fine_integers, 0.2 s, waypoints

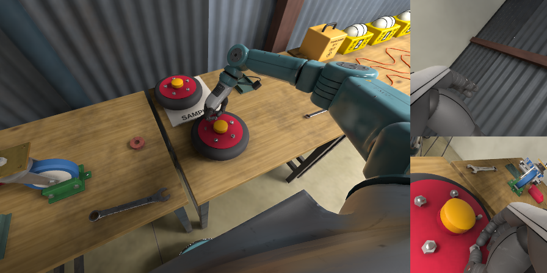R 513 -250 55, 0 0 -100, -20 98 0, 1, tips 18 35 106, 18 59 107, 6 43 74. L 434 439 631, 100 -9 2, -8 -96 -26, 96, tips 15 12 123, 21 -106 124, 4 -106 125. Base. Head -25 54. Camera 134 -31 535, 53 -25 -81, -42 -91 0
51329,-24987,5540,3147,-31228,32,107,1781,3523,10596,1825,5913,10749,629,4347,7361,43445,43880,63071,-20812,3645,-21546,9600,1513,1194,12311,2122,-10563,12425,408,-10616,12530,0,0,0,-4383,9407

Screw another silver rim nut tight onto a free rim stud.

51376,-25118,5440,-3414,-31197,22,0,1981,5423,9396,2225,4113,9549,627,4321,7056,43400,43824,63096,-20807,3646,-21542,9600,1512,1192,12311,2122,-10561,12426,408,-10614,12531,0,-3,0,-4380,9407
